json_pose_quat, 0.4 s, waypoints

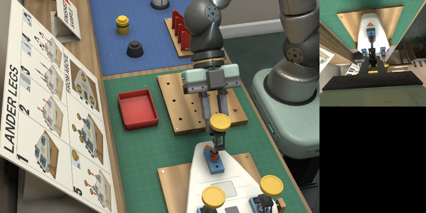R 408 303 182, 0 71 -71, -100 0 0, 21. Camera 641 798 796, -15 -67 -72, -98 21 1
{"arm": {"position": [0.408, 0.303, 0.182], "rotation": [0.271, -0.654, 0.653, 0.269], "gripper": 0.021}}

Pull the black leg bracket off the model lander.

{"arm": {"position": [0.413, 0.259, 0.196], "rotation": [0.290, -0.601, 0.701, 0.251], "gripper": 0.000}}
